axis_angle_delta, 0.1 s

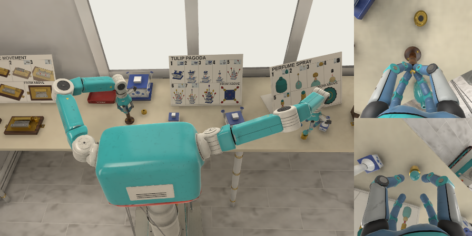R 272 -793 96, 2 1 -100, 18 98 1, 51, tips 0 -32 123, 32 0 123, 0 32 123, -32 0 123. L 472 163 92, -1 0 -100, 0 -100 0, 7, tips 0 10 122, 11 0 122, 0 -11 122, -11 0 122. Base. Camera -752 -167 1431, 65 3 -76, -4 -100 -7

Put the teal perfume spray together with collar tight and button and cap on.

right position: 0.0 0.0 0.0; gripper: 5.1; index: 0.1 0.0 0.0; middle: 0.0 0.1 0.0; ring: -0.1 0.0 0.0
left position: 0.1 0.0 0.1; gripper: 0.0; thumb: 0.0 -0.9 -0.5; index: -1.3 0.0 -0.7; middle: 0.0 1.4 -0.8; ring: 1.3 0.0 -0.7
base: 0.0 0.0 0.0
